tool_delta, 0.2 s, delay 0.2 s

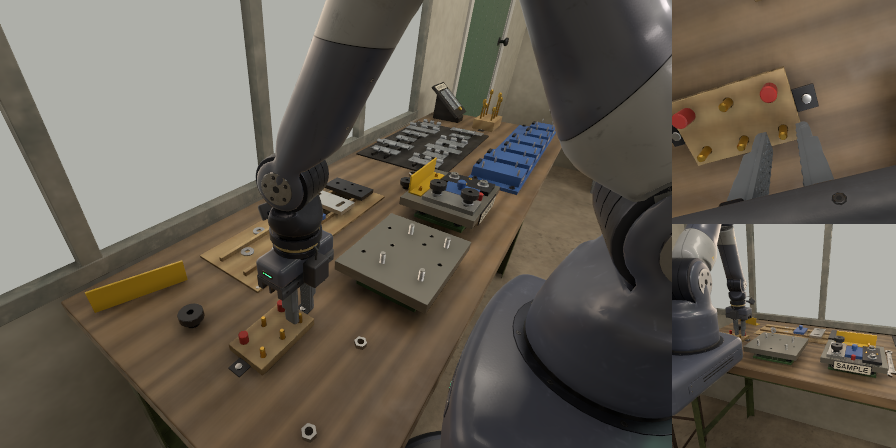R -48 402 379, 0 100 0, 59 0 80, 24. Base. Camera 438, 1 54 84, 100 -2 0

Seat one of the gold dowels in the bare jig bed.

R500500512500500500500
